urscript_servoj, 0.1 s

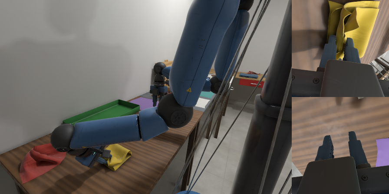R joints -11 -4 110 0 -106 -80, 399 -156 112, -1 0 -100, 100 0 -1, 30. L joints 35 5 75 33 -103 -36, 385 285 26, 0 -64 -77, -3 -77 64, 18. Torso joints 765. Base. Camera -2 626 456, 50 -80 -32, -84 -54 4
servoj([-0.1869, -0.0728, 1.9182, -0.0015, -1.8555, -1.3878]) # right
rq_move(173) # right
servoj([0.6075, 0.0821, 1.3098, 0.5698, -1.7996, -0.6280]) # left
rq_move(207) # left
set_torso([0.765])
set_base([0.000, 0.000, 0.0000])

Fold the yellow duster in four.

servoj([0.6176, 0.0884, 1.3074, 0.5638, -1.8061, -0.6352]) # left
rq_move(197) # left
